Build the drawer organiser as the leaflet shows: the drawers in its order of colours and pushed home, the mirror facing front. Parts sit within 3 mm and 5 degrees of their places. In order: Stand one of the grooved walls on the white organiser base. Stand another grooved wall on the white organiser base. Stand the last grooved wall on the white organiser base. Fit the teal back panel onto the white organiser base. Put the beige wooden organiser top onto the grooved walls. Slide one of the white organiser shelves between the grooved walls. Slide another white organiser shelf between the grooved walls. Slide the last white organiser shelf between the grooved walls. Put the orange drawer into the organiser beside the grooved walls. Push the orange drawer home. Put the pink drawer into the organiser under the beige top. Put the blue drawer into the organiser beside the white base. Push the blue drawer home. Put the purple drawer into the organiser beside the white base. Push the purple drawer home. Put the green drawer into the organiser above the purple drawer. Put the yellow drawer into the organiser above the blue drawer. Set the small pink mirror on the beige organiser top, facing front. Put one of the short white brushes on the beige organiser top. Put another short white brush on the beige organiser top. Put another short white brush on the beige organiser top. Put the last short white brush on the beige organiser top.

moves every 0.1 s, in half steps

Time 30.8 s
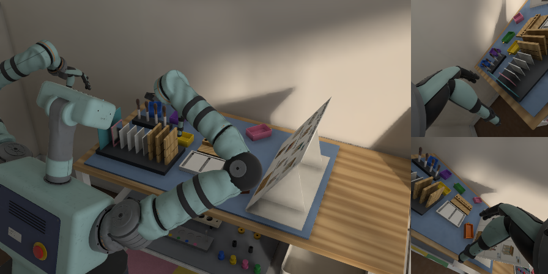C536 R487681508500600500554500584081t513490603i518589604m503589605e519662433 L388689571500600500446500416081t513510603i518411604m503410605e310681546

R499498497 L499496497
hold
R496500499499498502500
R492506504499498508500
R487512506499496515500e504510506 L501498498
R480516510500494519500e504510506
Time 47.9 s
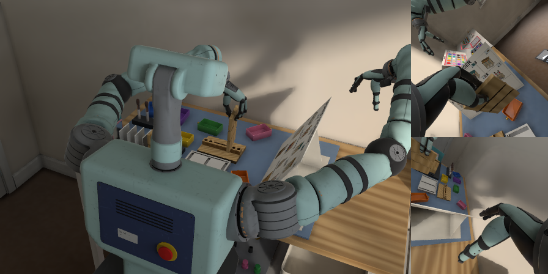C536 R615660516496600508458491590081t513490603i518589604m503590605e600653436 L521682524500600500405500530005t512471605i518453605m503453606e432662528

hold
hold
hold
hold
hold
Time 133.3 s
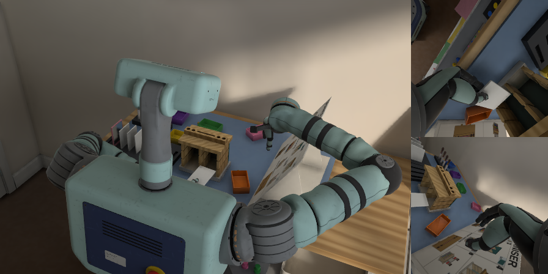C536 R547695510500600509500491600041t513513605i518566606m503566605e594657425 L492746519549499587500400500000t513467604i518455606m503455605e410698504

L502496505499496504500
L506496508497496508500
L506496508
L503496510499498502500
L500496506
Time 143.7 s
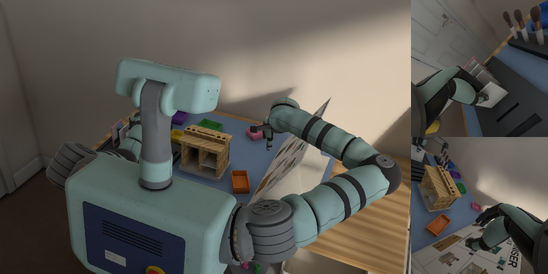C536 R547695510500600509500491600041t513513605i518566606m503566605e594657425 L438736577500600500591500458001t513468605i518456605m503455605e435708497

hold
L499494497t501489496m500503499
L499492497
L499488497
L499482497
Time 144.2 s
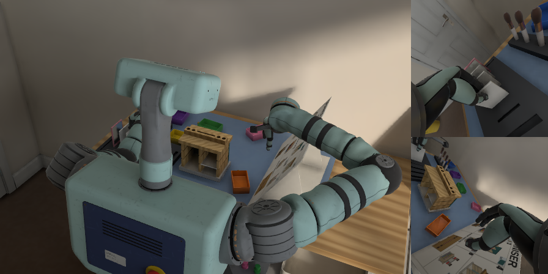C536 R547695510500600509500491600041t513513605i518566606m503566605e594657425 L438735577500600500591500458000t512467604i518455605m503454605e435708497

L499476497
L499474497
L500476494501504504500
L501482485501512509500
L502484475502522518500
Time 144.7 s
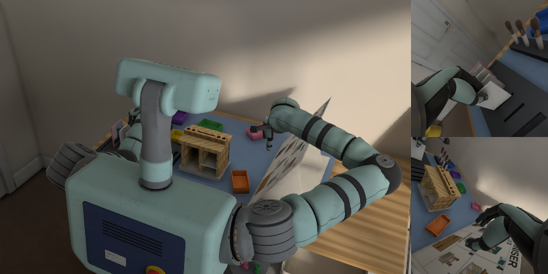C536 R547695510500600509500491600041t513513605i518566606m503566605e594657425 L438730576495600501588505452000t512467604i518455605m503454605e435709497

L504482463503532529500e473538474
L508482454501538534500
L513486451497540539500
L517490451493540544500
L519492452490538545500
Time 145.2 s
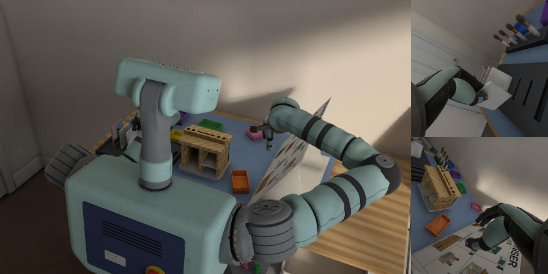C536 R547695510500600509500491600041t513513605i518566606m503566605e594657425 L440726563461592508557531424000t512467604i518455605m503454605e427720488

L521494452489536545500
L523498453489536545500
L524500455487536544500e466506494
L525502458487536544500
L525504460487536544500m501504498
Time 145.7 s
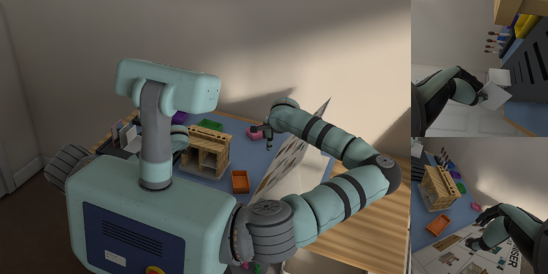C536 R547695510500600509500491600041t513513605i518566606m503566605e594657425 L446726552430569519511537408000t512467604i518455605m503454605e418724484

L524504462487538544500
L525506464489538543500
L525508466491538544500
L525508466493540544500
L524510468496540543500e462472523
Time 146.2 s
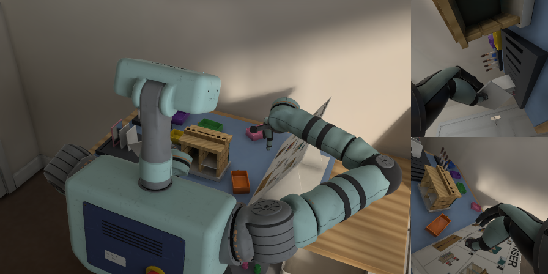C536 R547695510500600509500491600041t513513605i518566606m503566605e594657425 L453727543419538545462524411000t512467604i518455605m504454605e409721486

L521510469497538544500e467466527
L521510471497538544500
L520510473499538546500
L518510472501536547500
L518510472499534546500
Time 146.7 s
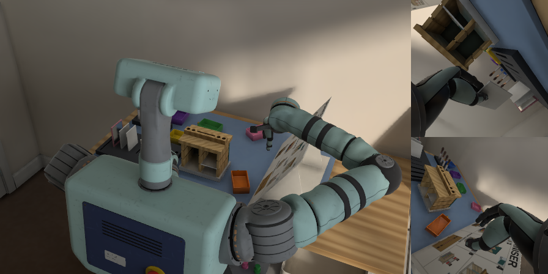C536 R547695510500600509500491600041t513513605i518566606m503566605e594657425 L459730536429508570430502429000t512467604i518455605m504454605e402712492

L517510474498532548500
L517512474500532549500e502460530
L516512474499532551500e506458532
L516510474497530550500e509462529
L515510476497528550500e512462525
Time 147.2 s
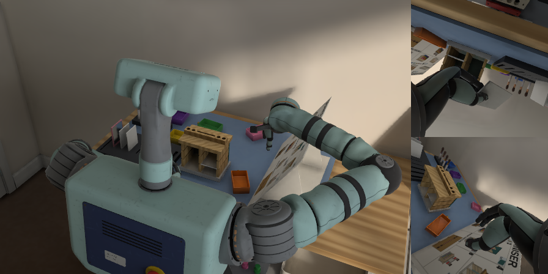C536 R547695510500600509500491600041t513513605i518566606m503566605e594657425 L465733529458480589419464454000t512467604i518455605m504454605e402702500

L516512478497528552500e517460525
L515512480495528551500e519458526
L512514483495528551500e520458526
L513514488493528550500e522454527
L512512489493526550500e525450526
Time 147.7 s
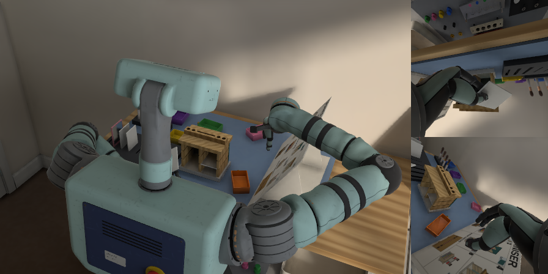C536 R547695510500600509500491600041t513513605i518566606m503566605e594657425 L471738524501473596441422478000t512467604i518455605m504454605e407691507

L511512493493528550500
L511514498491528550500
L510514501491528550500
L509514505492528548500
L507514509490526547500e540434514
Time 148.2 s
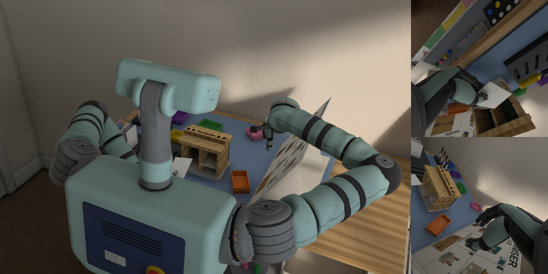C536 R547695510500600509500491600041t513513605i518566606m503566605e594657425 L474743524535486593477403494000t512467604i518455605m504454605e414675512

L505510510490522541500t500490497e531444509
L504506508494516530500e507468505
L503504503497510516500
hold
hold
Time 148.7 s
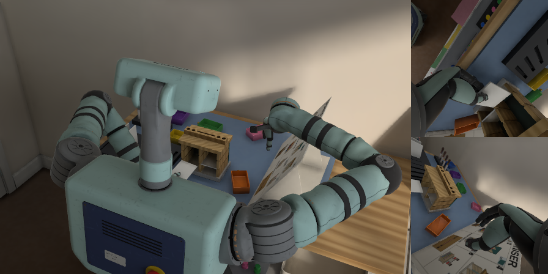C536 R547695510500600509500491600041t513513605i518566606m503566605e594657425 L476746526549500587500400500000t512467605i518456605m504454605e418667513

hold
L501498504498502495500
L502498511495506490500
L504498514
L503498510499502496500
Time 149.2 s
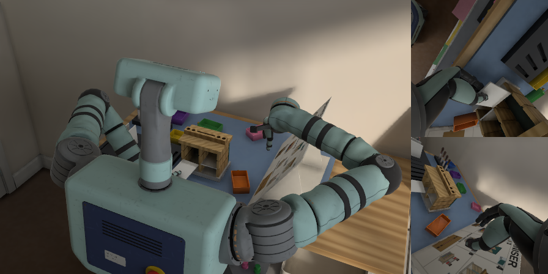C536 R547695510500600509500491600041t513513605i518566606m503566605e594657425 L477746529551500586495400503000t512467605i518456605m504454605e416666513

L501498504501500498500
L499496502500498500500
L504496501500494500500
L508498501500492500500
L508498503500492500500
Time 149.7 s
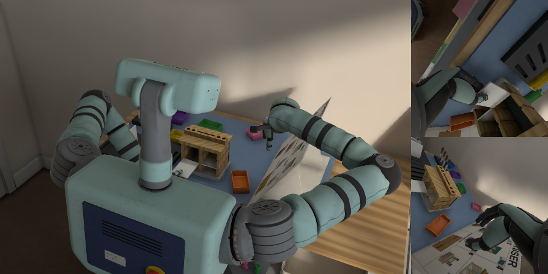C536 R547695510500600509500491600041t513513605i518566606m503566605e594657425 L478746530547500588494400503000t512467605i518456605m504454605e417667513

L508496503500494500500t502490496
hold
hold
hold
L506498513
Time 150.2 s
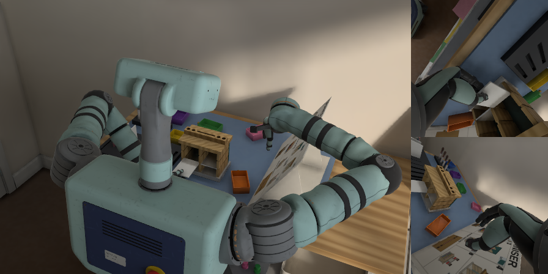C536 R547695510500600509500491600041t513513605i518566606m503566605e594657425 L479746531546500589494400503000t512467604i518456605m504454605e419667514

L512498525
L517496536
L519496543497500501500
L520496545490498505500
L520494545485498507500
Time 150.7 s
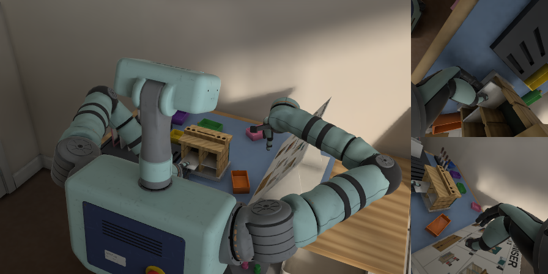C536 R547695510500600509500491600041t513513605i518566606m503566605e594657425 L484746541545503589496400506000t512468604i518456605m504455605e422664514

L518492538485500507500
L515494531487502506500
L509496522493500502500
L505496515
L503496510
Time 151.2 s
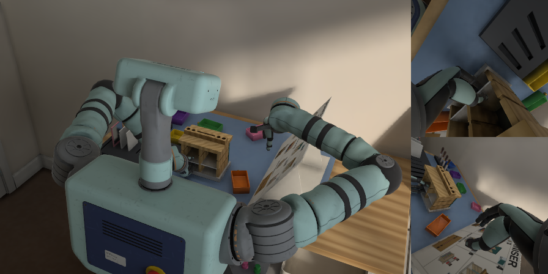C536 R547695510500600509500491600041t513513605i518566606m503566605e594657425 L488746550545513589500401515000t512467604i518456605m504454605e426659514

L502496505
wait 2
Lt501495499i500503499m500502499
L500498500t500500501i500501500m500501500
Lt500501500i500499500m500499500
Lt500501500i500498500m500498500
Lt500502499i500497500m500497500
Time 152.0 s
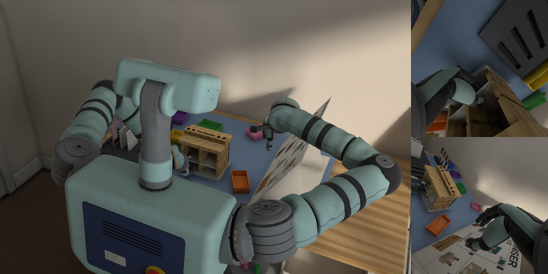C536 R547695510500600509500491600041t513513605i518566606m503566605e594657425 L488746550545513589500401515003t512469605i518454606m504453605e427659514

Lt500503500i500497500m500497500
Lt500504500i500496500m500496500
Lt500502500i500496500
Lt501501500
hold
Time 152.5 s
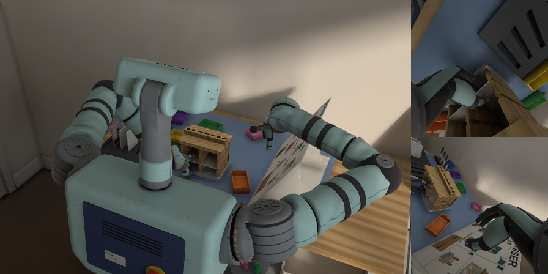C536 R547695510500600509500491600041t513513605i518566606m503566605e594657425 L488746550545513589500401515010t512472605i518449605m504450605e427659514

L496498494
L493498485m500498501
L490496475
L486496468
L485496469499496497500
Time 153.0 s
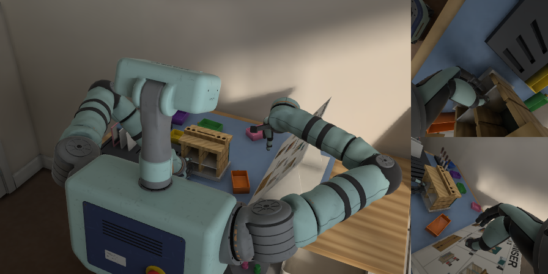C536 R547695510500600509500491600041t513513605i518566606m503566605e594657425 L486746546545513589500401515011t513472605i518449606m504448606e424659514

L489496477498488493500
L488496479498476487500e502514501
L485496476497462480500
L481492474495452473500
L476488477495450471500
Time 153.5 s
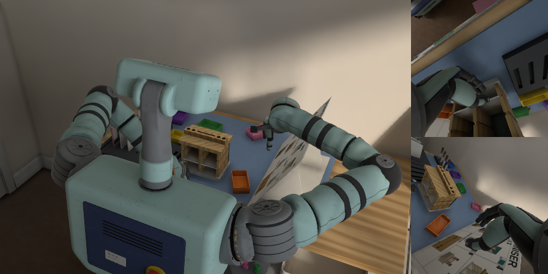C536 R547695510500600509500491600041t513513605i518566606m503566605e594657425 L481745539520511597480403515011t513473605i518449606m504448606e422664514

L472486482496450469500
L470486489499450468500
L470484496499450468500
L468482499499448468500e486512497
L469482504501450468500e486508497
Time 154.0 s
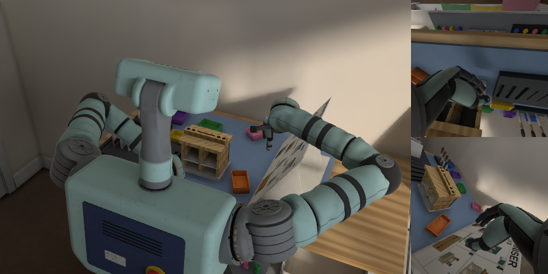C536 R547695510500600509500491600041t513513605i518566606m503566605e594657425 L471741538471516594445417498011t513473605i518449606m504448606e417669513

L470482508501450466500e482508498
L468480512502450465500e482506498
L469480515503452467500
L471480517503452467500
L470480519506450466500
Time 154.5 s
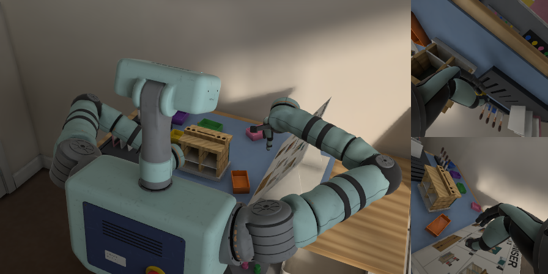C536 R547695510500600509500491600041t513513605i518566606m503566605e594657425 L462737541441529575430436469011t513473605i518449606m504448606e411670513

L469480521507450467500
L471480522507452467500
L471480522507452467500
L471480524507452467500e486490497
L470480525509452467500e486488497
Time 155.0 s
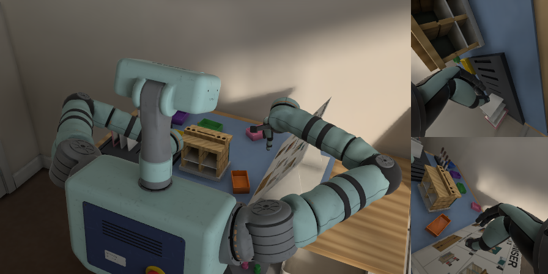C536 R547695510500600509500491600041t513513605i518566606m503566605e594657425 L452733547424550541439465429011t513473605i518449606m504448606e405669512

L470480525509452467500
L470482525509452467500
L469482527511450468500
L469482527513450469500
L469482527515452469500
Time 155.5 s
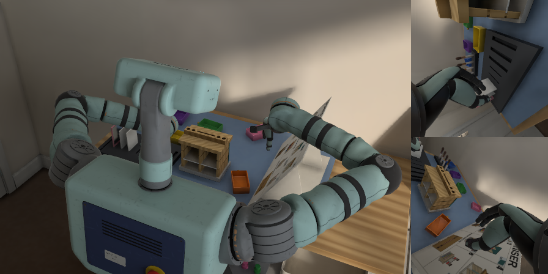C536 R547695510500600509500491600041t513513605i518566606m503566605e594657425 L445730554429570514468486406011t513473605i518449606m504448606e401667510

L471482528515452469500
L470484530514450471500
L470484530514450471500
L470484530514450471500
L472486531516450474500
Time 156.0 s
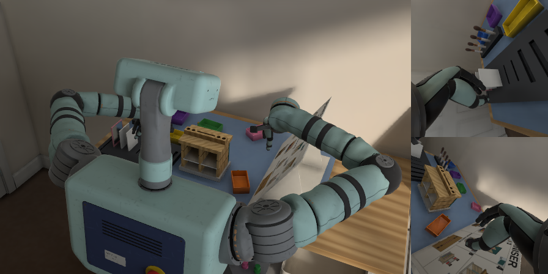C536 R547695510500600509500491600041t513513605i518566606m503566605e594657425 L437726563454588493520503402011t513473605i518449606m504448606e398665510

L472488531516450474500
L474490531517450474500
L474492531517450476500e511496504
L478494533517450476500
L482496534519448477500
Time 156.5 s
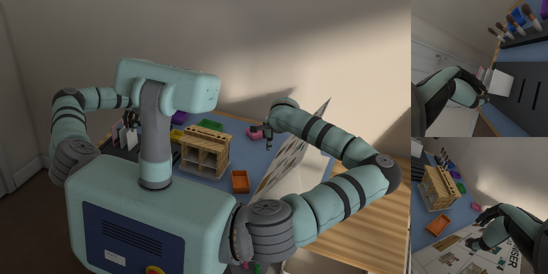C536 R547695510500600509500491600041t513513605i518566606m503566605e594657425 L431725573482598491566506425011t513473605i518449606m504448606e399664510

L486502533516448478500
L491506533515450480500
L495508526514458484500
L498506516510470489500
L500504506506484494500
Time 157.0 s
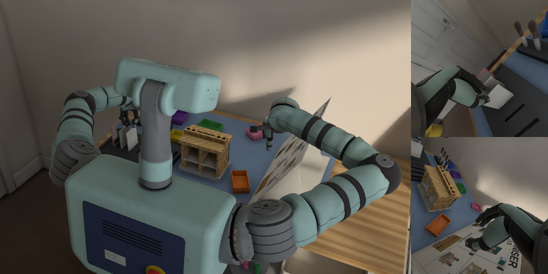C536 R547695510500600509500491600041t513513605i518566606m503566605e594657425 L430728581499600498589500455011t513473605i518449606m504448606e406668512

L500498500504494499500
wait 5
L501496496
hold
hold
hold
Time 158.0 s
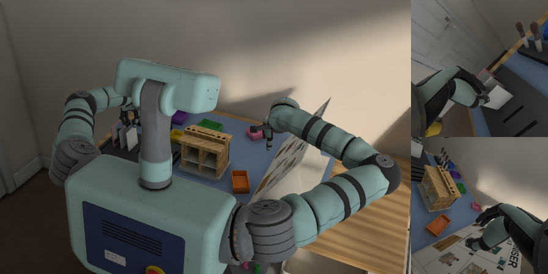C536 R547695510500600509500491600041t513513605i518566606m503566605e594657425 L430728581499600500590501457011t513473605i518449606m504448606e407668512

L497504497498500495500
L492514497497500490500
L494524498
L499528497
L501524496
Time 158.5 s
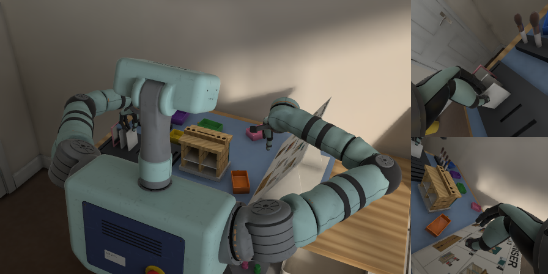C536 R547695510500600509500491600041t513513605i518566606m503566605e594657425 L429734581503600498590496457011t513473605i518449606m504448606e407671512

L501514496
L499504497
hold
hold
Lt500497500i500504500m500504500
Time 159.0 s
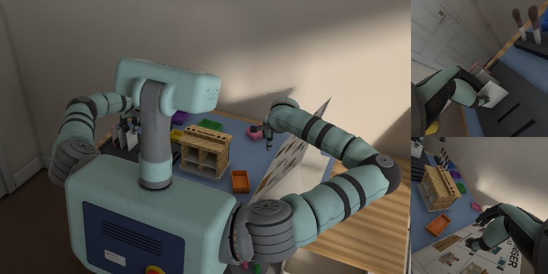C536 R547695510500600509500491600041t513513605i518566606m503566605e594657425 L429736581503600498590496457011t513472605i518449606m504448606e407672512

Lt500495500i500506500m500506500
Lt500495500i500506500
Lt500495500i500507500m500506500
Lt500495500m500506500
Lt500496499i500503499m500502499
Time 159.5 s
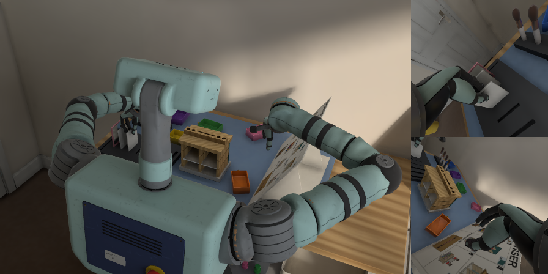C536 R547695510500600509500491600041t513513605i518566606m503566605e594657425 L429736581503600498590496457001t513469606i518455606m504455607e407672512

Lt501491497i499505498m500501498
Lt501487495i499506497m500502497
Lt501488495i499507497
L499494496t501488496i499509497m500506498
L499490496
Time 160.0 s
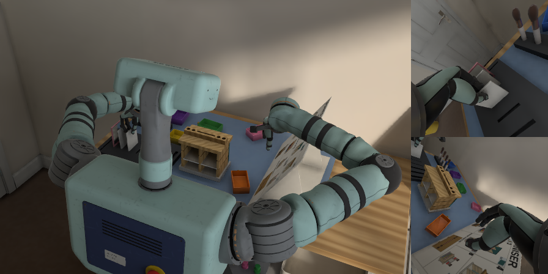C536 R547695510500600509500491600041t513513605i518566606m503566605e594657425 L429736581503600498590496457000t513467605i518455606m503455606e407672512

L501484496
L501478498
L499474497
L499472496
L502474494497508503500
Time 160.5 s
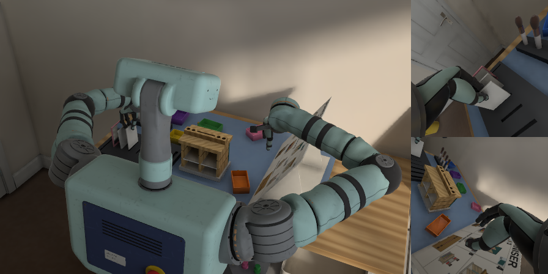C536 R547695510500600509500491600041t513513605i518566606m503566605e594657425 L429730581503600498590496457000t512468605i517456606m503456606e406669512

L505476491492516510500
L510470482487528519500
L516462472481538525500
L522462461477540530500
L527470452475540534500
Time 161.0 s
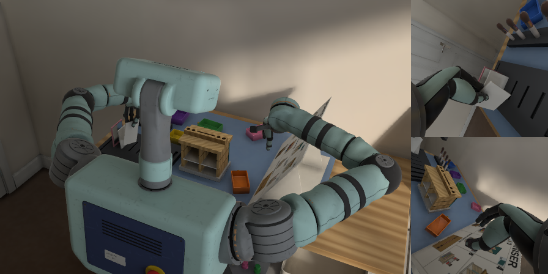C536 R547695510500600509500491600041t513513605i518566606m503566605e594657425 L433722574478596485572505430000t512468605i517456606m503456606e406665512

L531478447475540536500
L534482446474540538500
L536488447472538539500
L536492447474538538500
L535494449474540538500
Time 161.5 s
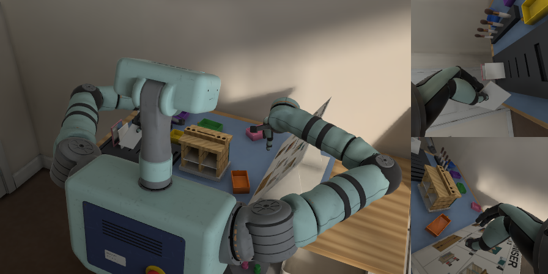C536 R547695510500600509500491600041t513513605i518566606m503566605e594657425 L440719559439577480537506407000t512468605i517456606m503456606e411663513

L534494451476540538500
L535496455477540536500e547478504
L535496459479540535500e552470503
L535496461481542536500e551476501
L532498464481542536500e547486499
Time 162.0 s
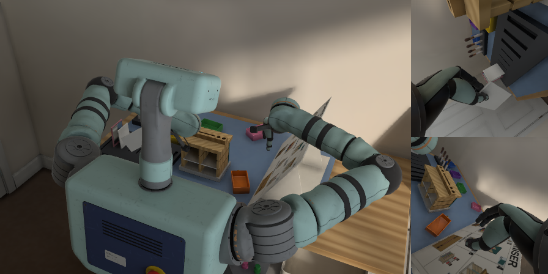C536 R547695510500600509500491600041t513513605i518566606m503566605e594657425 L449718549411546499497493400000t512468605i517456606m503456606e423656514

L531498466483542536500e541490497
L530502468486544535500t501487495m501503498e541496497
L530502470486544535500e539496497
L528504469487542538500e537500496
L527504471489542538500e531508496
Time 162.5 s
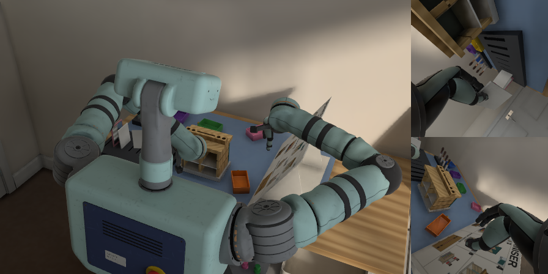C536 R547695510500600509500491600041t513513605i518566606m503566605e594657425 L457718542407514535462472412000t512467605i517456606m504455606e434654513

L527504471489542538500e522518497
L525508471489542538500
L525510471491542539500
L523510470491540539500
L524512468490540541500
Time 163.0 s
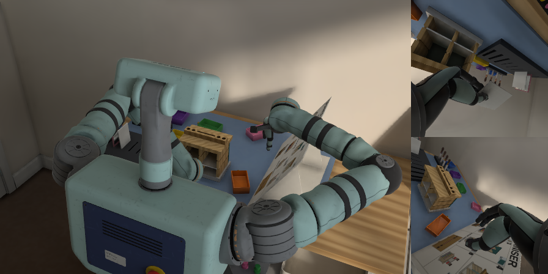C536 R547695510500600509500491600041t513513605i518566606m503566605e594657425 L466720535429487569447446435000t512467605i517456606m504455606e439658512

L525514466488540540500
L523516464488540540500
L524518462487540542500
L524518462485540542500
L524518462484542539500e500510500
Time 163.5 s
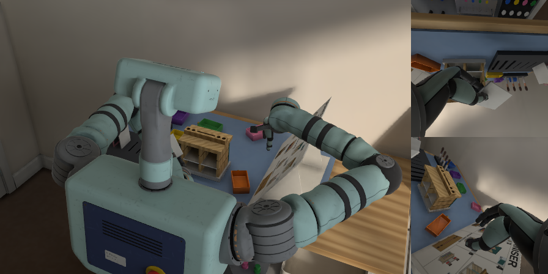C536 R547695510500600509500491600041t513513605i518566606m503566605e594657425 L474725526469477592454419464000t512467605i517456606m504454606e441663511

L525520460484542539500
L528520463484542539500
L531520466484542539500
L533522471485542537500
L533520480486544535500
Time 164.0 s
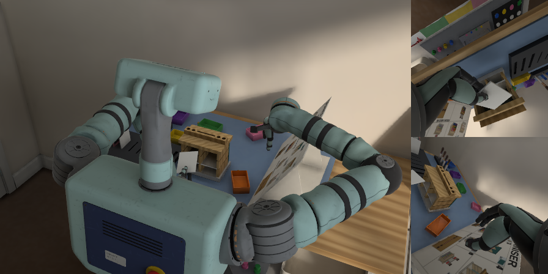C536 R547695510500600509500491600041t513513605i518566606m503566605e594657425 L485733517516488598479403492000t512467605i517456606m504454606e446661510

L530518492488546534500e505468498
L528514506492544529500e479482505
L521506512496534522500e464492511
L511502512499522515500e467498510
L504498508500512506500e482498504
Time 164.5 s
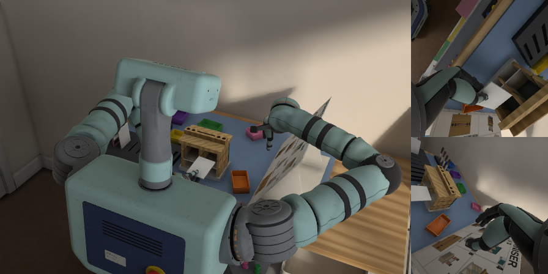C536 R547695510500600509500491600041t513513605i518566606m503566605e594657425 L492736518547499588499400500000t512467605i517456606m504454606e442657511

L500498500499504502500
hold
hold
L498496499
hold
L496496501
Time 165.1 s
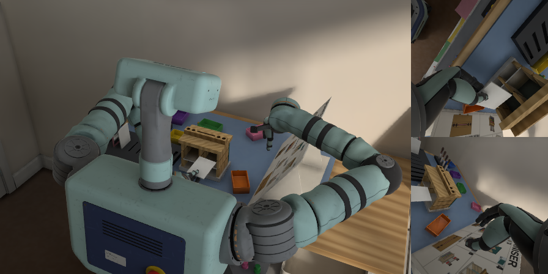C536 R547695510500600509500491600041t513513605i518566606m503566605e594657425 L492736519548500588500400500000t512467605i517456606m504454606e441657511

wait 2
L498498499
hold
Lt503488496
L499498502496500499500
L502498507491502497500
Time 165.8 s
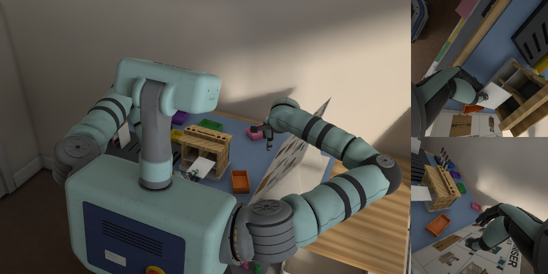C536 R547695510500600509500491600041t513513605i518566606m503566605e594657425 L492736519548500588499400501000t513467605i517456606m504454606e440656511

L505496510489504496500
L505496510
L502496507
L499498504500498500500
L501498503500496500500
